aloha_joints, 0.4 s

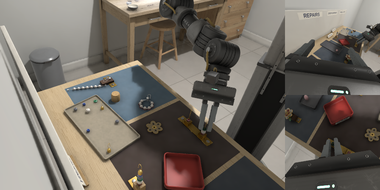R joints 5 30 -60 113 12 -59 -148, 402 -112 50, 57 25 -78, 40 -92 0, 12. L joints 67 46 -118 64 28 51 -107, 604 259 214, 24 -94 -24, -97 -23 -7, 110. Torso joints 945. Base. Camera 842 -10 507, -61 -46 -65, -63 77 4
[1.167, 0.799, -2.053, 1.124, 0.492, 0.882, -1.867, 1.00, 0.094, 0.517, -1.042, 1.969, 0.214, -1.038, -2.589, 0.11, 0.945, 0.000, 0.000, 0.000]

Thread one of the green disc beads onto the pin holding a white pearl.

[1.167, 0.799, -2.053, 1.123, 0.492, 0.882, -1.866, 1.00, 0.092, 0.518, -1.043, 1.970, 0.216, -1.037, -2.590, 0.24, 0.945, 0.000, 0.000, 0.000]
